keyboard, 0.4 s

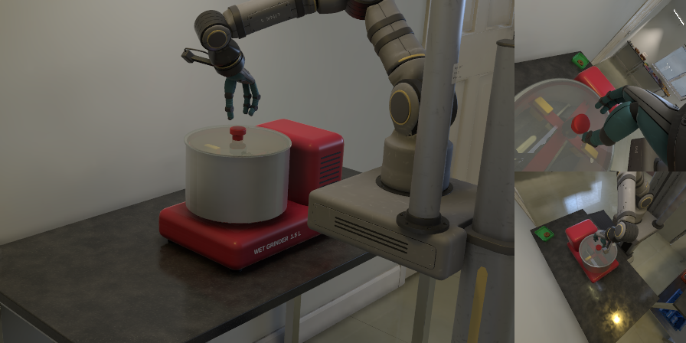R -23 421 1595, 0 100 1, 63 0 77, 45, tips 12 10 105, 20 68 106, 4 68 106. Base. Camera 731, 1 33 94, 100 -4 0

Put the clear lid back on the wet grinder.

> d16 r51 s15 z24 thumb 0 -4 0 index 0 6 0 middle 1 6 0
